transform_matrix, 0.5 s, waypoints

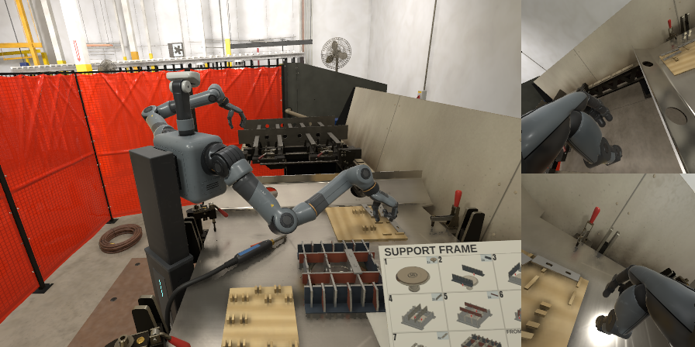R 519 -625 127, 3 -1 -100, 50 -87 2, 20, tips 17 21 123, 26 71 125, 6 43 75, -13 40 66. L 515 240 425, 0 -1 -100, -92 39 0, 45, tips 17 -16 123, 26 -78 125, 6 -77 125, -15 -78 121. Base. Camera -541 -1021 714, 65 68 -34, 70 -71 -5
right matrix: 0.868 0.496 0.025 0.519 0.496 -0.868 -0.007 -0.625 0.018 0.019 -1.000 0.127; gripper: 0.020; thumb: 0.017 0.021 0.123; index: 0.026 0.071 0.125; middle: 0.006 0.043 0.075; ring: -0.013 0.040 0.066
left matrix: -0.385 -0.923 0.001 0.515 -0.923 0.385 -0.007 0.240 0.006 -0.003 -1.000 0.425; gripper: 0.045; thumb: 0.017 -0.016 0.123; index: 0.026 -0.078 0.125; middle: 0.006 -0.077 0.125; ring: -0.015 -0.078 0.121
base: 0.000 0.000 0.000

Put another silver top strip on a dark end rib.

right matrix: 0.857 0.514 0.039 0.656 0.516 -0.856 -0.040 -0.617 0.012 0.055 -0.998 0.113; index: 0.026 0.071 0.124; middle: 0.006 0.044 0.074
left matrix: -0.385 -0.923 0.000 0.515 -0.923 0.385 -0.007 0.241 0.007 -0.003 -1.000 0.425; index: 0.027 -0.078 0.125; ring: -0.015 -0.078 0.120
